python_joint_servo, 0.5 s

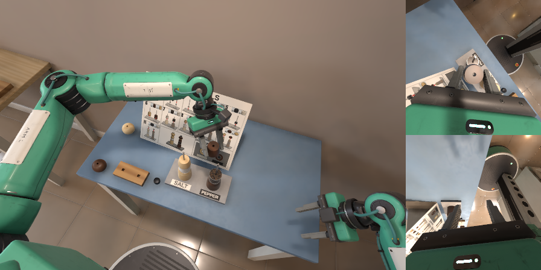R joints 72 71 -64 107 -63 95 -78, 483 -342 182, -22 45 -86, -90 -44 0, 60. L joints 95 24 -86 90 -59 81 -62, 551 -16 230, -31 -41 -86, -80 61 0, 45. Torso joints 578. Base. Camera 242 -109 806, 50 21 -84, 45 -89 4
right.servo_j([1.251, 1.241, -1.114, 1.865, -1.105, 1.653, -1.362])
right.gripper.move(0.060)
left.servo_j([1.655, 0.427, -1.500, 1.565, -1.025, 1.417, -1.088])
left.gripper.move(0.045)
torso.move(0.578)
base.move(0.000, 0.000, 0.000)

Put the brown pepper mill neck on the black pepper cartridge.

left.servo_j([1.655, 0.398, -1.500, 1.596, -1.035, 1.386, -1.036])
left.gripper.move(0.030)
